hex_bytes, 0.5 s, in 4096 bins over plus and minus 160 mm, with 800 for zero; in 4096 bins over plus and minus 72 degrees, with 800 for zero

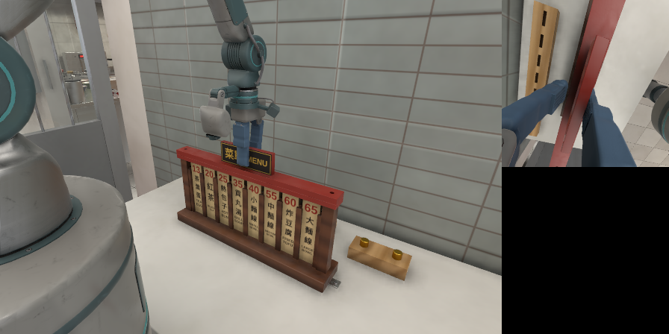R -18 276 671, -1 100 -2, -59 -2 -80, 30. Base. Camera 534, 0 40 92, 100 0 0

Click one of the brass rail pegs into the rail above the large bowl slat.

83182B5888008008009B2800800800
